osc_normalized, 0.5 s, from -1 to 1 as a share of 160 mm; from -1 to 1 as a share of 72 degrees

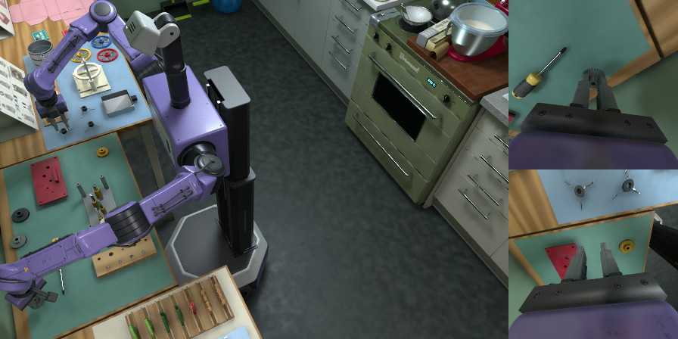R 442 -330 140, 0 0 -100, -100 0 0, 28. L 662 284 64, 11 -14 -98, 81 59 1, 18. Base. Camera 289 988 1309, -28 -54 -79, -90 44 1

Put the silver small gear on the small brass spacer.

[0.000, 0.000, 0.000, 0.000, 0.000, 0.000, 0.40, -0.489, -0.478, 0.178, -0.005, 0.002, -0.139, 1.00, 0.000, 0.000, 0.000]
